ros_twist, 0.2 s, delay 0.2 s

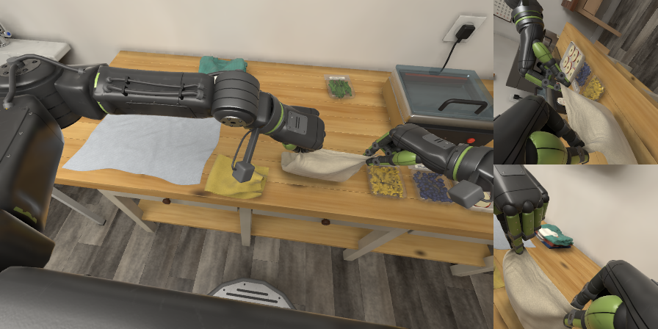R 422 -215 1021, 19 37 -91, 81 46 36, 0, tips 15 43 126, 16 57 127, 6 45 63, -10 43 56, -22 42 51. L 425 -62 1026, 40 -10 -91, 4 99 -10, 0, tips 16 -42 126, 16 -56 127, 7 -45 63, -10 -43 56, -22 -41 51. Base. Head 8 56. Camera 106 9 1427, 55 8 -83, 14 -99 0

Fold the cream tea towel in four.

right_twist: {linear: {x: -0.092, y: -0.002, z: -0.032}, angular: {x: -0.01, y: 0.06, z: 0.00}}
right_gripper: {position: 0.000}
right_thumb: {thumb_x: 0.000, thumb_y: 0.000, thumb_z: 0.000}
right_index: {index_x: 0.000, index_y: 0.000, index_z: 0.000}
right_middle: {middle_x: 0.000, middle_y: 0.000, middle_z: 0.000}
right_ring: {ring_x: 0.000, ring_y: 0.000, ring_z: 0.000}
right_little: {little_x: 0.000, little_y: 0.000, little_z: 0.000}
left_twist: {linear: {x: -0.090, y: -0.002, z: -0.031}, angular: {x: -0.03, y: 0.11, z: 0.00}}
left_gripper: {position: 0.000}
left_thumb: {thumb_x: 0.000, thumb_y: 0.000, thumb_z: 0.000}
left_index: {index_x: 0.000, index_y: 0.000, index_z: 0.000}
left_middle: {middle_x: 0.000, middle_y: 0.000, middle_z: 0.000}
left_ring: {ring_x: 0.000, ring_y: 0.000, ring_z: 0.000}
left_little: {little_x: 0.000, little_y: 0.000, little_z: 0.000}
cmd_vel: {linear: {x: 0.000, y: 0.000}, angular: {z: 0.00}}
head: {pan: 0.00, tilt: 0.00}
